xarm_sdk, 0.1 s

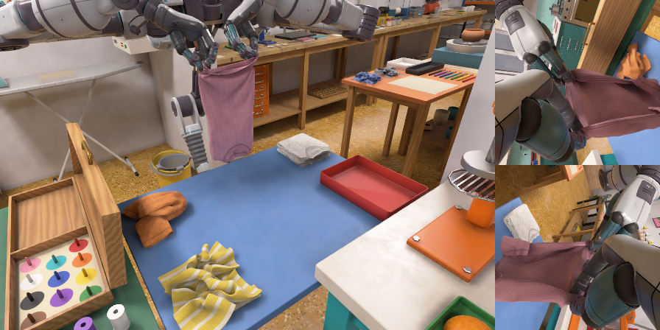R 523 -261 399, 66 0 -75, 3 100 3, 0, tips 21 54 151, 29 71 155, 6 67 152. L 530 -101 404, 67 0 -74, -3 100 -3, 0, tips 22 -53 151, 25 -72 155, 6 -65 153. Base. Camera 1302 -621 585, -73 46 -51, 55 83 -5
right.set_servo_cartesian([523.1, -260.6, 398.9, 178.0, 41.5, 176.9])
right.set_gripper_position(0)
right.move_thumb(21.2, 53.5, 150.6)
right.move_index(29.2, 71.2, 154.6)
right.move_middle(5.7, 66.6, 152.5)
left.set_servo_cartesian([529.7, -101.5, 404.0, -177.6, 41.9, -176.8])
left.set_gripper_position(0)
left.move_thumb(22.3, -52.7, 151.4)
left.move_index(25.0, -71.7, 154.8)
left.move_middle(6.2, -65.0, 152.6)
base.move(0.0, 0.0, 0.0)

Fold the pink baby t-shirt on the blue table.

right.set_servo_cartesian([505.2, -261.0, 395.0, 178.0, 42.0, 176.9])
right.move_thumb(25.3, 79.9, 138.2)
right.move_index(28.9, 47.5, 144.4)
right.move_middle(7.0, 59.4, 149.0)
left.set_servo_cartesian([511.7, -101.7, 399.0, -178.5, 41.9, -177.3])
left.move_thumb(25.8, -82.1, 137.2)
left.move_index(28.7, -46.6, 144.6)
left.move_middle(6.8, -57.9, 149.1)
base.move(-0.1, 0.0, 0.0)
